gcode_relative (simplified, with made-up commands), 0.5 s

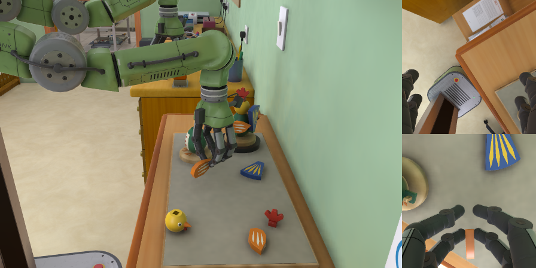R 501 -140 73, 1 0 -100, 54 -84 1, 10, tips 19 -13 146, 18 13 146, -18 12 148, -18 -11 147. L 441 293 194, 0 0 -100, 74 -67 0, 126, tips 18 74 147, 18 -74 147, -18 -74 147, -18 74 147. Base. Camera 341 -873 492, 16 89 -43, 99 -17 1

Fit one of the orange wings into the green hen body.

T1 G91 G1 X41.1 Y60.3 Z21.5 A1.7 B-3.6 C-18.6 S10.2
T2 G91 G1 X0.4 Y0.0 Z-0.2
